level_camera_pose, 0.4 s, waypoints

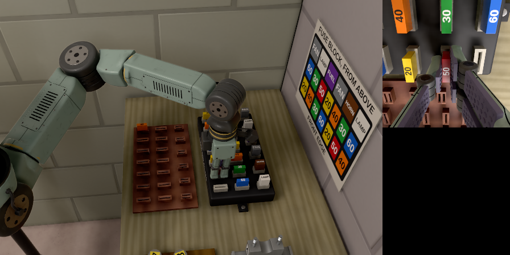R 77 753 560, 0 100 0, 10 0 -99, 8. Base. Camera 823, 0 73 69, 100 -1 0
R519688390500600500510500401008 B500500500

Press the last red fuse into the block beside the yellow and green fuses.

R519688390500600500510500401024
